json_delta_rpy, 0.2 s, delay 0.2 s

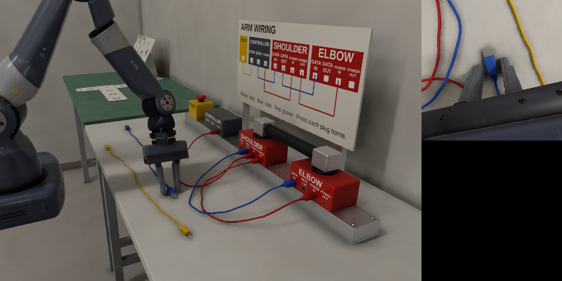R 431 -129 15, -1 -32 -95, -100 3 0, 29. Base. Camera 171 -921 467, 40 84 -36, 90 -43 0

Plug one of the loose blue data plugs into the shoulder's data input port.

{"arm": {"grip": 0.00}}
